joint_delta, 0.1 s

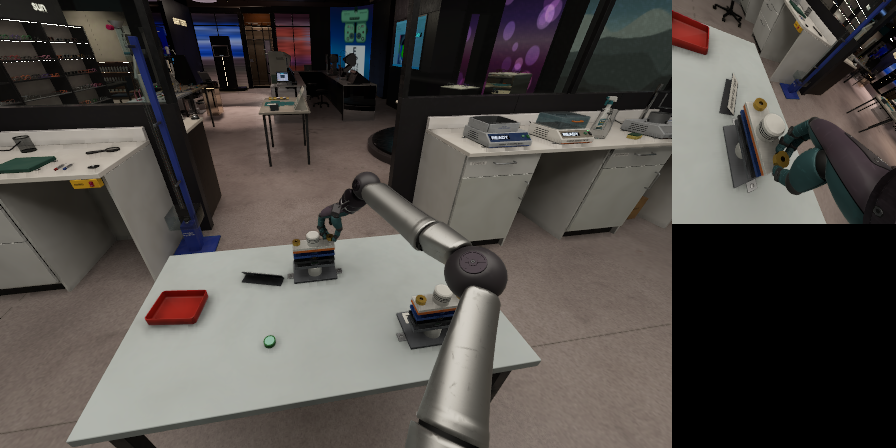R joints 39 63 75 54 -43 61 -29, 725 -39 159, 0 0 -100, 79 62 0, 17, tips 15 32 124, 24 64 125, 6 64 125, -10 41 56, -22 42 51. Torso joints 586. Base. Camera 29 129 672, 81 -22 -54, -26 -97 0

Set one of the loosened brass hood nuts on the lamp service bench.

R498499500497500503501485t501520492i498488496m500489496r500501499l500500500 B500500500
